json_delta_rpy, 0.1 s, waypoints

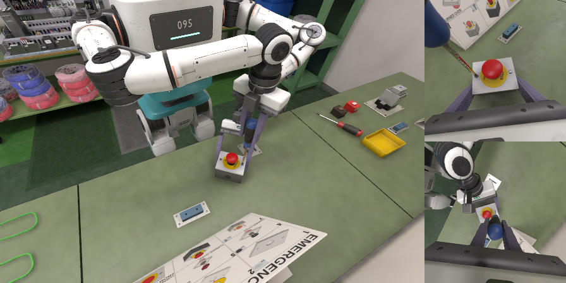R 467 35 228, 1 1 -100, 96 29 1, 35. L 429 20 31, 39 -44 -81, -74 -67 0, 101. Base. Camera 723 -274 638, -54 37 -76, 53 84 3

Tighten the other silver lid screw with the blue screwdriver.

{"right": {"position": {"x": -1.5, "y": -0.3, "z": -3.0}, "rotation": {"roll": 0.1, "pitch": 0.2, "yaw": -39.5}, "grip": 0.00}, "left": {"position": {"x": -0.6, "y": 0.3, "z": 0.7}, "rotation": {"roll": -0.1, "pitch": -0.1, "yaw": 0.0}, "grip": 0.71}}
